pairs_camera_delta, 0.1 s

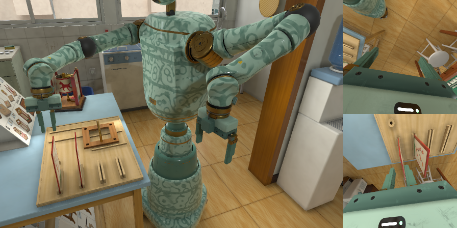R -454 53 866, 3 96 27, 92 -13 37, 26. L 124 104 703, -3 87 49, 60 40 -69, 110. Base. Camera 717, 2 -88 -48

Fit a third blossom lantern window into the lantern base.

R: position x=+13 y=+15 z=-12 rotation rx=-1.6 ry=+0.9 rz=+0.4 | L: position x=+0 y=+0 z=+0 | base forward=+0 left=+0 turn_left=+0.0
